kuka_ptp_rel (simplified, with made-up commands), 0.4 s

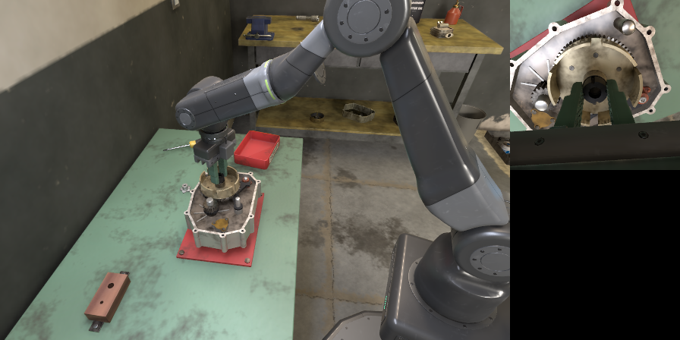R joints -3 46 71 0 63 -171, 637 -34 150, 0 0 -100, -11 -99 0, 26. Torso joints 448. Camera 278 477 676, 34 -69 -64, -90 -43 -1

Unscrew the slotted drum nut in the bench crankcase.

PTP_REL {A1 0.00, A2 -0.05, A3 -0.11, A4 0.06, A5 0.26, A6 6.21}
GRIP(40.8)
